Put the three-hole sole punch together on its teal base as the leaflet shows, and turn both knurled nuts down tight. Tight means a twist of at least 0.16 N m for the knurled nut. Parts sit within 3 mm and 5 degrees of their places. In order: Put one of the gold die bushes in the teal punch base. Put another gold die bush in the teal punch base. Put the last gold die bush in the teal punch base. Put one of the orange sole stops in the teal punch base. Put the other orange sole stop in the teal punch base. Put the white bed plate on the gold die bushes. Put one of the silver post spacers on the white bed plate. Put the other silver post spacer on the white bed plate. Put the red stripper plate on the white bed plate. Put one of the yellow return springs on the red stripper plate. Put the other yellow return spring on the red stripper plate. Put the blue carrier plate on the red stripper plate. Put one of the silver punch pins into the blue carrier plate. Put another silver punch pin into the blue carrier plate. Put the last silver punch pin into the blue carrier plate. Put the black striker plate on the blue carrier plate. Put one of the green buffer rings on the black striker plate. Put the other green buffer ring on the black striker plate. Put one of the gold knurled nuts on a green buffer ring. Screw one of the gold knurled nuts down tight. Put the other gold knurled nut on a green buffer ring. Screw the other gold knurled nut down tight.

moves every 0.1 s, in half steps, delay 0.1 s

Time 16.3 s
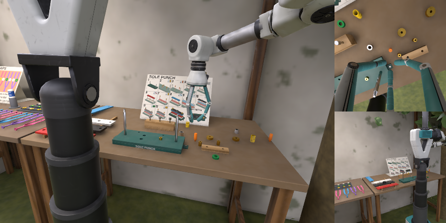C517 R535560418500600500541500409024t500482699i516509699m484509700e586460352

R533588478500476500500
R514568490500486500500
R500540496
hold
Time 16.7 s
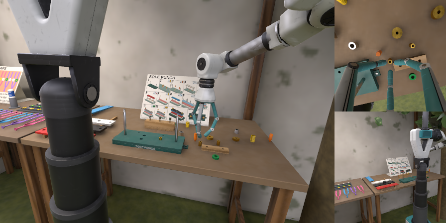C517 R542574414500600500553500415024t500482699i516509699m484509700e586463347

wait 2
R498498499
hold
R498506499
R496518500
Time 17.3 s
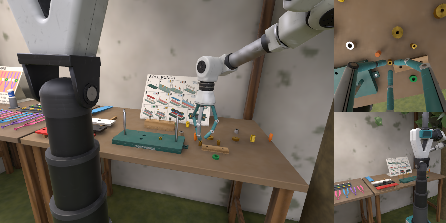C517 R542576414500600500553500415024t500482699i516509699m484509700e586464348

R496528500
R496532500500498500500
R497526498
hold
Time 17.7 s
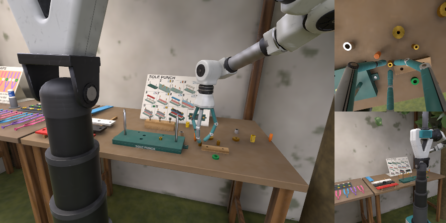C517 R541580414500600500553500415024t500482699i516509699m484509700e585466349

hold
hold
Rt500504500i496497500m505497500
hold
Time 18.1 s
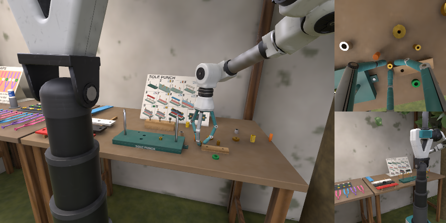C517 R542582414500600500554500416024t500482699i515509699m484509700e585466349

Rt500504500m505497499
Rt500504500i496498500m505497499
Rt500504500i496498500m504497500
Rt500501500i496498500m499500500
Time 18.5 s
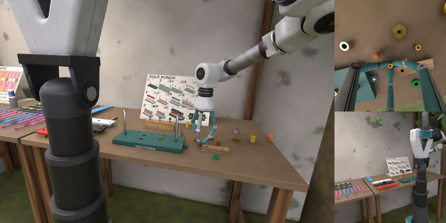C517 R541582414500600500554500416012t500487699i511506700m490506699e585466349

Rt500504499i495497498m505497498
Rt500509496i489493494m512493494
Rt500512495i487492493m516491493
Ri487492494m515492494
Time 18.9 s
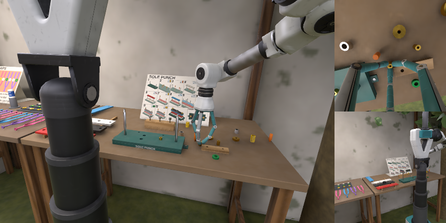C517 R542582414500600500554500416009t500489699i509506699m491505699e585466349

hold
Ri486491495
Ri486491494m515491493
Rm516491493
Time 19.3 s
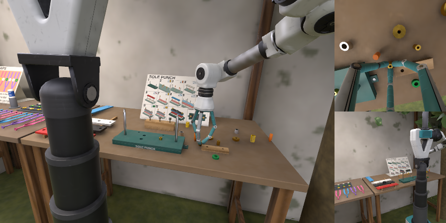C517 R542582414500600500554500416009t500489698i509506699m491505699e585466349

Rt500511496
Ri485491493
R497494498i484490493m516490493
R496474500
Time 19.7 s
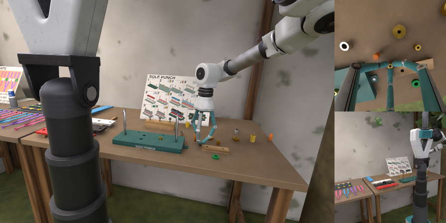C517 R541582414500600500554500416008t500489698i509506699m491505699e585466349

R496448500500502500500
R492410502500508500500
R483380504500514500500
R461366513500524500500
